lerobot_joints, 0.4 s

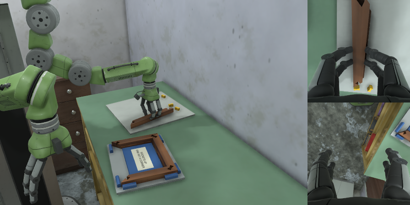R joints -13 33 46 29 128 138 51, 632 -65 205, 0 0 -100, 0 100 0, 126, tips 18 -74 147, 18 74 147, -18 74 147, -18 -74 147. L joints 56 -16 66 46 40 -119 -23, 309 543 37, -1 0 -100, -99 12 1, 24, tips 18 20 145, 18 -20 145, -18 -20 145, -18 20 145. Torso joints 779. Base. Camera 1204 -241 653, -68 61 -42, 69 73 -5
{"right_j1.pos": -13.4, "right_j2.pos": 33.0, "right_j3.pos": 46.3, "right_j4.pos": 28.5, "right_j5.pos": 127.6, "right_j6.pos": 137.9, "right_j7.pos": 51.0, "right_grip.pos": 100, "right_thumb_x.pos": 18.4, "right_thumb_y.pos": -73.8, "right_thumb_z.pos": 146.7, "right_index_x.pos": 18.4, "right_index_y.pos": 73.6, "right_index_z.pos": 146.7, "right_middle_x.pos": -18.4, "right_middle_y.pos": 73.6, "right_middle_z.pos": 146.7, "right_ring_x.pos": -18.4, "right_ring_y.pos": -73.6, "right_ring_z.pos": 146.7, "left_j1.pos": 56.5, "left_j2.pos": -16.1, "left_j3.pos": 65.8, "left_j4.pos": 46.5, "left_j5.pos": 39.9, "left_j6.pos": -118.5, "left_j7.pos": -23.2, "left_grip.pos": 19, "left_thumb_x.pos": 18.5, "left_thumb_y.pos": 20.2, "left_thumb_z.pos": 144.8, "left_index_x.pos": 18.4, "left_index_y.pos": -19.7, "left_index_z.pos": 145.0, "left_middle_x.pos": -18.4, "left_middle_y.pos": -19.9, "left_middle_z.pos": 145.0, "left_ring_x.pos": -18.4, "left_ring_y.pos": 19.9, "left_ring_z.pos": 144.9, "t1.pos": 779.2, "forward.pos": 0.0, "left.pos": 0.0, "turn_left.pos": 0.0}

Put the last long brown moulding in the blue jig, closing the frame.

{"right_j1.pos": -13.4, "right_j2.pos": 33.0, "right_j3.pos": 46.3, "right_j4.pos": 28.5, "right_j5.pos": 127.6, "right_j6.pos": 137.9, "right_j7.pos": 51.0, "right_grip.pos": 100, "right_thumb_x.pos": 18.4, "right_thumb_y.pos": -73.8, "right_thumb_z.pos": 146.7, "right_index_x.pos": 18.4, "right_index_y.pos": 73.6, "right_index_z.pos": 146.7, "right_middle_x.pos": -18.4, "right_middle_y.pos": 73.6, "right_middle_z.pos": 146.7, "right_ring_x.pos": -18.4, "right_ring_y.pos": -73.6, "right_ring_z.pos": 146.7, "left_j1.pos": 55.7, "left_j2.pos": -19.1, "left_j3.pos": 72.4, "left_j4.pos": 47.2, "left_j5.pos": 44.1, "left_j6.pos": -125.1, "left_j7.pos": -20.7, "left_grip.pos": 7, "left_thumb_x.pos": 18.5, "left_thumb_y.pos": -6.0, "left_thumb_z.pos": 131.6, "left_index_x.pos": 18.4, "left_index_y.pos": 19.0, "left_index_z.pos": 123.2, "left_middle_x.pos": -18.4, "left_middle_y.pos": 18.6, "left_middle_z.pos": 123.1, "left_ring_x.pos": -18.4, "left_ring_y.pos": -18.5, "left_ring_z.pos": 123.2, "t1.pos": 779.3, "forward.pos": 0.0, "left.pos": 0.0, "turn_left.pos": 0.0}
